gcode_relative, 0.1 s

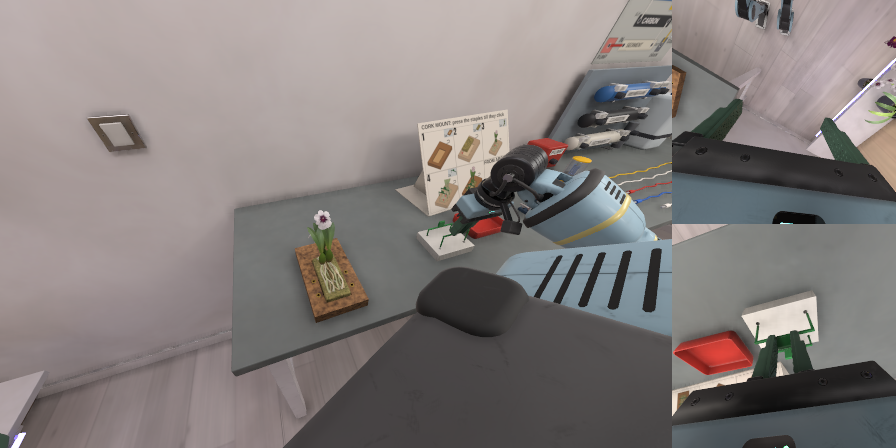R 304 -588 84, 25 -10 -96, 39 92 0, 19. L 320 160 284, 0 0 -100, 0 100 0, 110. Base. Head -40 40. Camera 173 -55 475, 59 -49 -64, -64 -77 0

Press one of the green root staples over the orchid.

T1 G91 G1 X4.0 Y12.5 Z12.4 A0.4 B-0.4 C0.5 S9.0
